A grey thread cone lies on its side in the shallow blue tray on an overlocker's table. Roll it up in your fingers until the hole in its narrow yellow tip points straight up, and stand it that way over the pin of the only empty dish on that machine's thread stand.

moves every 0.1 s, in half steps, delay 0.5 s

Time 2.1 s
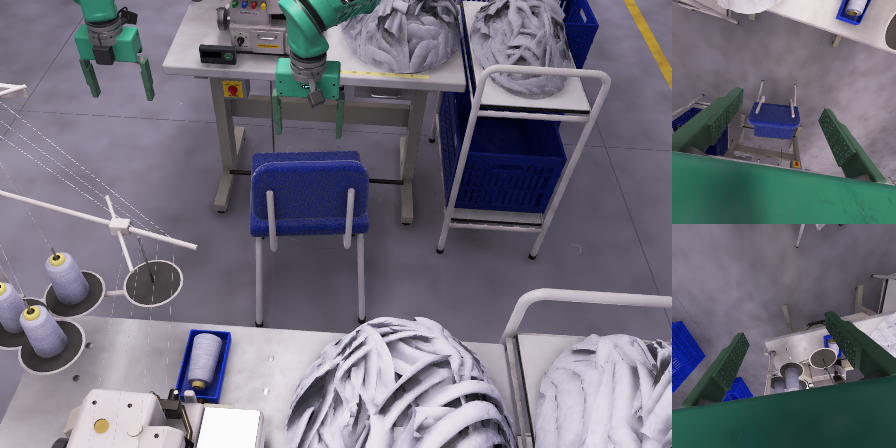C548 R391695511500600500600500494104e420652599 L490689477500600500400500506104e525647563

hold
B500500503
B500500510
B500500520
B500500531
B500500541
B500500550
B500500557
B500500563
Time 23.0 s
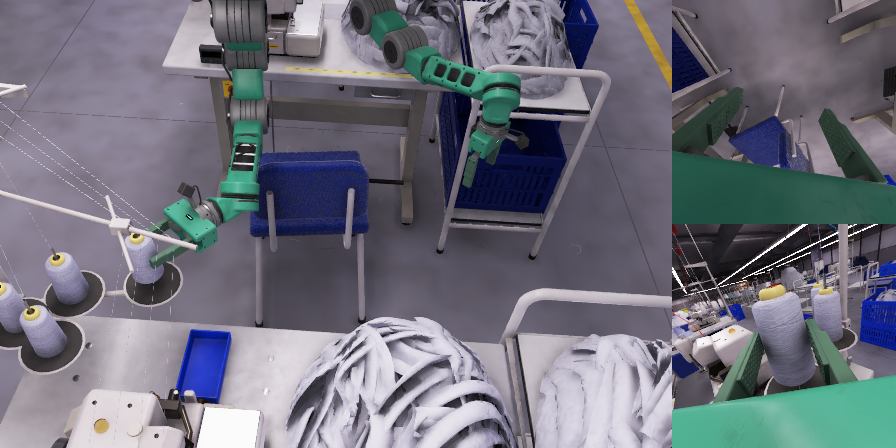C548 R409731431431495428428500569055e447751570 L598766535500600500435500424104e551724614

R500508500
hold
hold
R500504500502500500513
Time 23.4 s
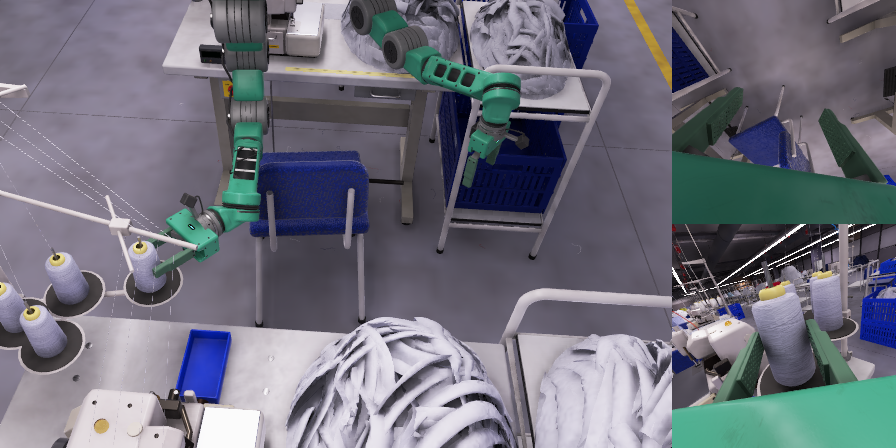C548 R409737431431494428428500569055e447752570 L598766535500600500435500424104e551724614

hold
hold
hold
hold
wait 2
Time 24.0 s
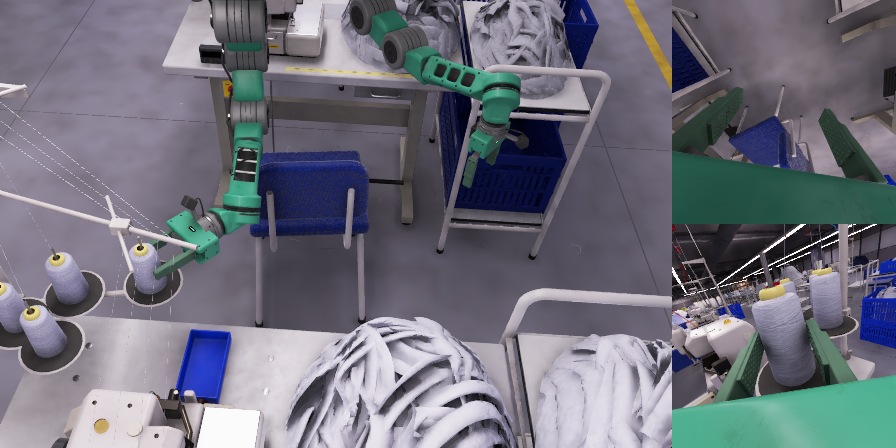C548 R409738431431494428428499569055e447752570 L598766535500600500435500424104e551724614

hold
R505500506
R514496517
R527492529500500500506
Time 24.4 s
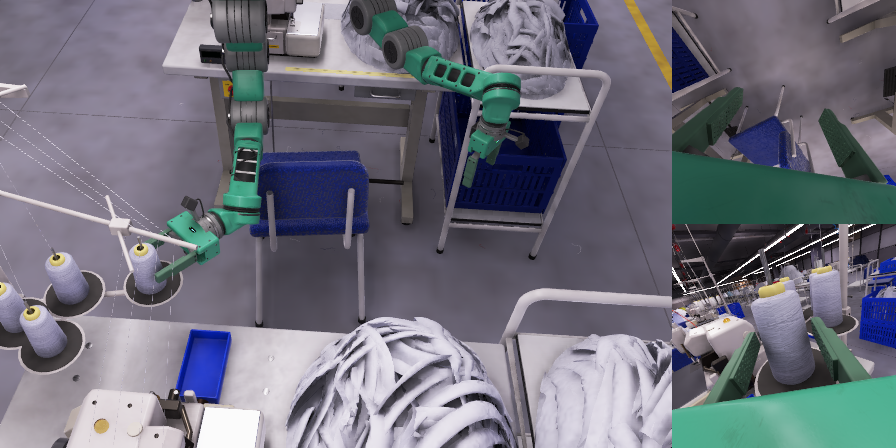C548 R409739431431495428428499569068e447752570 L598766535500600500435500424104e551724614

R541490544
R548488549500500500510
R548488549
R537490540498500500512
R527492529
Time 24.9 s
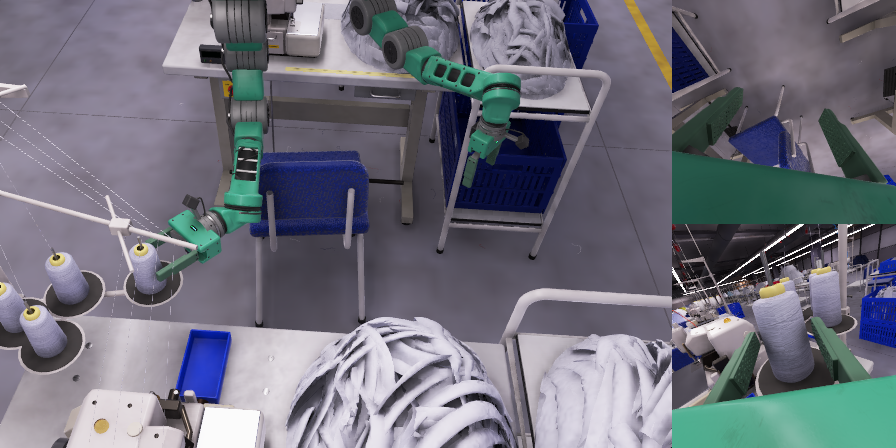C548 R410738432431495428428499569068e447752572 L598766535500600500435500424104e551724614

R516494516500500500500
hold
hold
hold
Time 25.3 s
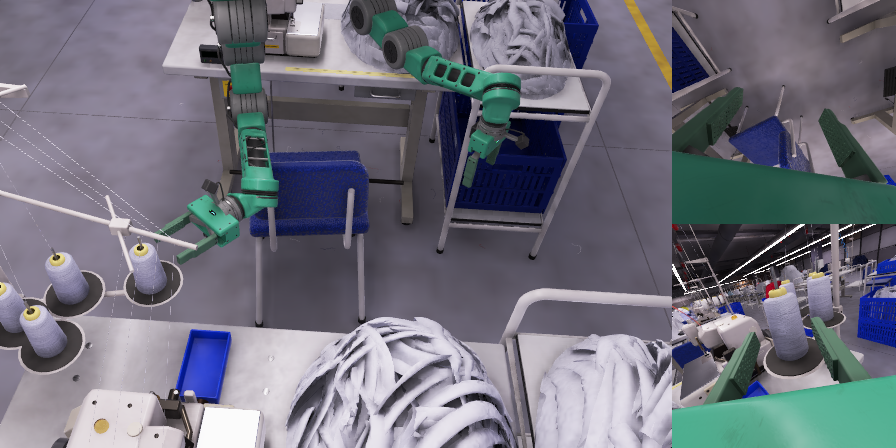C548 R419736442431495428428499569068e445751580 L598766535500600500435500424104e551724614

hold
hold
hold
hold
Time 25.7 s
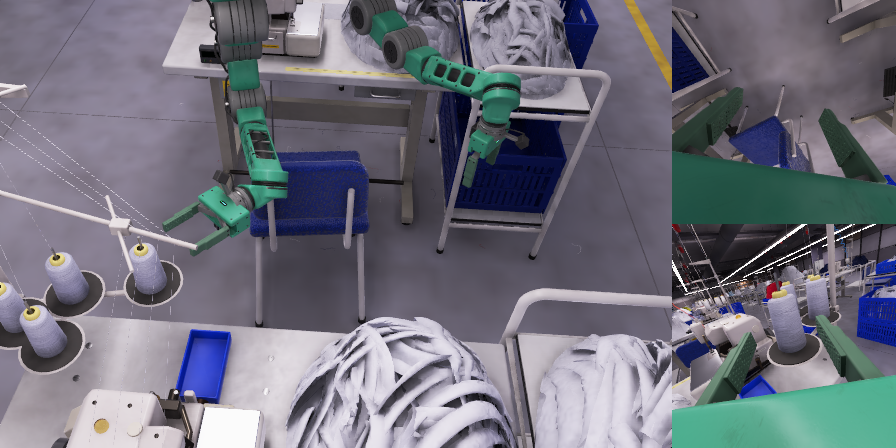C548 R423735446431495427427499569080e444751583 L598766535500600500435500424104e551724614

hold
hold
hold
hold
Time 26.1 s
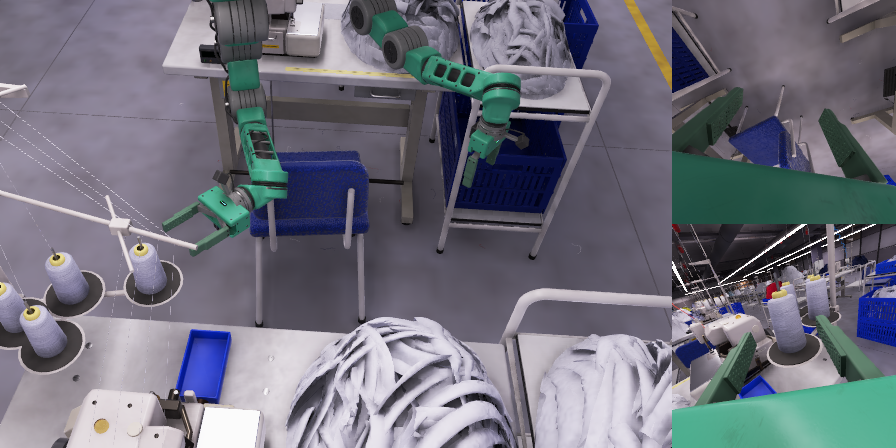C548 R423735446431495427427499569080e444751583 L598766535500600500435500424104e551724614

hold
hold
hold
hold
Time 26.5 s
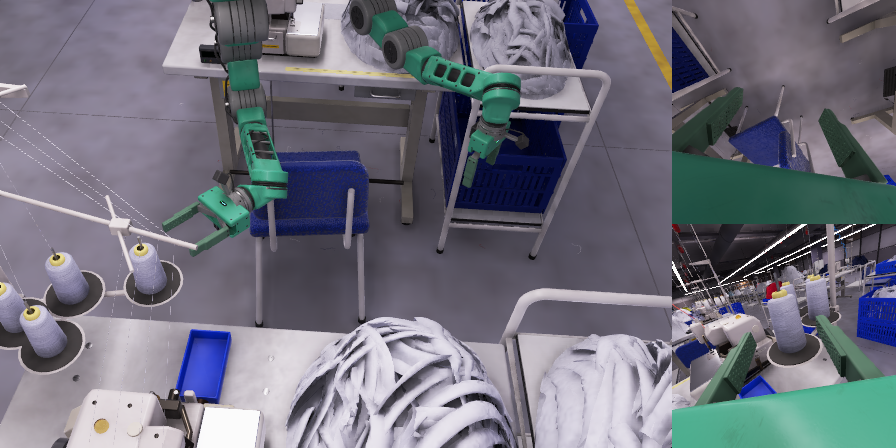C548 R423735446431495428427499569080e444751583 L598766535500600500435500424104e551724614

done
